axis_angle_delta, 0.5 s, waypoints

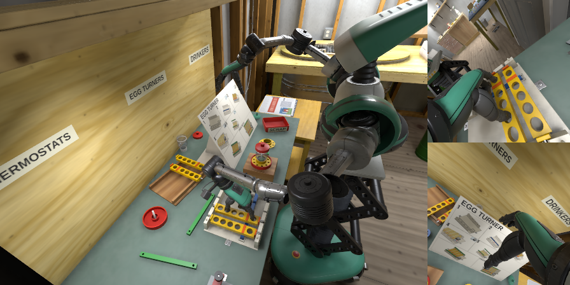R 525 8 349, 0 0 -100, 100 0 0, 96, tips 15 -12 123, 21 106 124, 4 106 125, -13 107 122, -28 104 102. L 342 409 48, 0 1 -100, 100 0 0, 52, tips 15 -2 124, 15 -93 126, 6 -44 65, -10 -42 57, -22 -41 52. Base. Camera 192 877 754, 36 -72 -60, -91 -40 -7

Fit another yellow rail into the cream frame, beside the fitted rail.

right position: 0.0 0.0 0.0
left position: 0.0 0.0 -1.2; rotation: 0.22 -0.97 -0.08 0.1; gripper: 3.7; thumb: 0.1 -0.7 0.1; index: 0.0 0.7 0.1; middle: 0.0 0.0 0.0; ring: 0.0 0.0 0.0; little: 0.1 0.1 0.1
base: 0.0 0.0 0.0
